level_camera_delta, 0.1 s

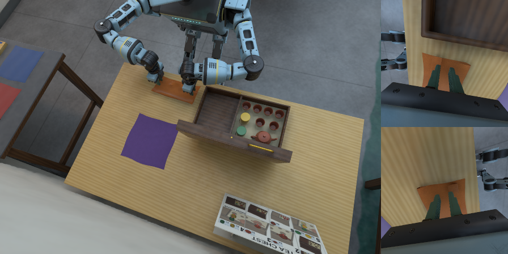R -319 1187 747, 0 100 1, 38 -1 92, 21. L -124 1185 666, 0 100 1, -39 1 -92, 21. Base. Camera 1222, -11 93 35, 99 11 0

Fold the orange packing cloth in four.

R500502500 L500501500 B500500500
